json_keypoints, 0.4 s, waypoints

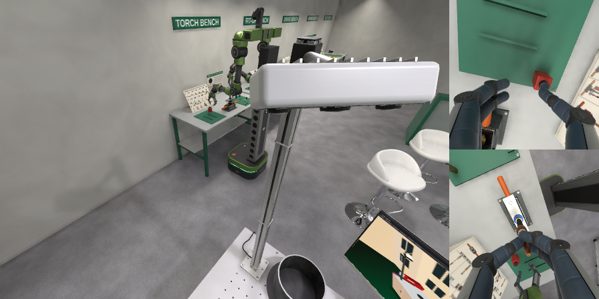R 429 -109 1096, -12 7 -99, -94 30 14, 0, tips 0 -8 144, 12 1 143, -12 11 146. L 509 163 913, -1 -1 -100, 99 14 -1, 47, tips 0 32 146, 12 -32 146, -12 -31 146. Base. Camera -1060 1830 1866, 51 -63 -59, -77 -64 1
{"right": {"points": [443.4, -116.9, 1215.2, 438.0, -111.9, 1095.0, 419.1, -105.8, 1097.7], "thumb": [0.0, -7.8, 144.3], "index": [11.5, 0.6, 143.1], "middle": [-11.5, 10.5, 146.2]}, "left": {"points": [509.1, 163.5, 1032.6, 541.6, 167.4, 912.4, 475.4, 158.2, 912.8], "thumb": [0.0, 32.4, 145.5], "index": [11.5, -31.5, 146.5], "middle": [-11.5, -31.5, 146.1]}, "base": [0.0, 0.0, 0.000]}

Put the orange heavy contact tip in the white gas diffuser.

{"right": {"points": [430.5, -124.1, 1214.4, 429.8, -116.9, 1094.2, 419.4, -100.1, 1097.0], "thumb": [0.0, -5.7, 143.3], "index": [11.5, -0.4, 142.1], "middle": [-11.5, 5.5, 144.1]}, "left": {"points": [509.0, 163.4, 1032.7, 541.4, 167.3, 912.5, 475.4, 158.1, 912.9], "thumb": [0.0, 32.1, 144.8], "index": [11.5, -31.3, 146.5], "middle": [-11.5, -31.3, 146.1]}, "base": [-0.1, -0.2, 0.000]}
